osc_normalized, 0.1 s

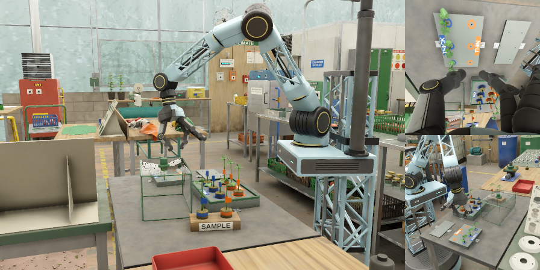R 648 23 159, -16 16 -98, -95 -30 10, 28, tips 0 -27 176, 30 125 157, 0 24 178, -30 122 159. Base. Camera 549 1517 451, -1 -99 -16, -100 1 -1

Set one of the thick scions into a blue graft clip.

[0.111, -0.087, -0.043, 0.000, 0.000, 0.000, 0.64, 0.000, 0.000, 0.000, 0.000, 0.000, 0.000, 0.000, 0.000, 0.000, 0.000, 0.000, 0.000, 0.000, 0.000, 0.000]
